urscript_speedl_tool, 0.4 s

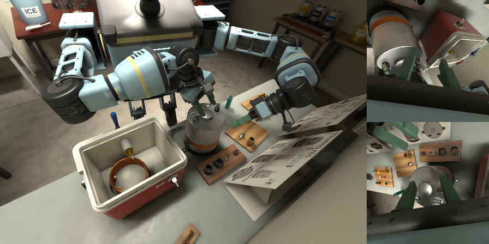R 112 450 456, 47 88 -3, -65 32 -69, 48. L 219 480 412, -68 74 1, -56 -51 -65, 50. Base. Camera 1542, 4 76 65, 100 -6 0

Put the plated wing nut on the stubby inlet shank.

speedl(in_tool([0.003, 0.093, -0.037, 0.14, -0.08, 0.94]), a=5) # right
rq_move(150) # right
speedl(in_tool([0.020, -0.183, 0.015, 0.38, 0.37, -0.06]), a=5) # left
rq_move(176) # left
set_base([0.000, 0.000, 0.000])
